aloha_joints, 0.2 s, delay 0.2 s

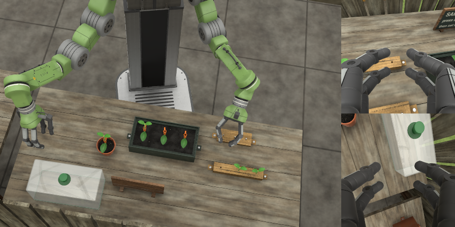R joints 39 29 38 59 143 146 118, 577 -491 253, 37 14 -92, 85 -45 27, 53, tips 18 -35 147, 18 34 147, -18 34 147, -18 -34 147. L joints 17 -21 60 67 61 -79 66, 624 212 156, 72 -38 -58, -46 -89 1, 25, tips 18 20 147, 18 -20 147, -18 -20 147, -18 21 146. Torso joints 781. Base. Camera 1272 -168 1817, -43 9 -90, 12 99 4
[0.299, -0.359, 1.042, 1.172, 1.070, -1.382, 1.146, 0.19, 0.018, 0.020, 0.147, 0.018, -0.020, 0.147, -0.018, -0.020, 0.147, -0.018, 0.021, 0.146, 0.682, 0.504, 0.666, 1.024, 2.488, 2.556, 2.056, 0.42, 0.018, -0.035, 0.147, 0.018, 0.034, 0.147, -0.018, 0.034, 0.147, -0.018, -0.034, 0.147, 0.781, 0.000, 0.000, 0.000]

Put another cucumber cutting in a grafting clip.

[0.436, 0.002, 0.832, 0.861, 1.212, -1.383, 0.874, 0.19, 0.018, 0.020, 0.147, 0.018, -0.020, 0.147, -0.018, -0.020, 0.147, -0.018, 0.021, 0.146, 0.683, 0.504, 0.666, 1.023, 2.487, 2.557, 2.055, 0.42, 0.018, -0.035, 0.147, 0.018, 0.035, 0.147, -0.018, 0.035, 0.147, -0.018, -0.035, 0.147, 0.781, 0.000, 0.000, 0.000]
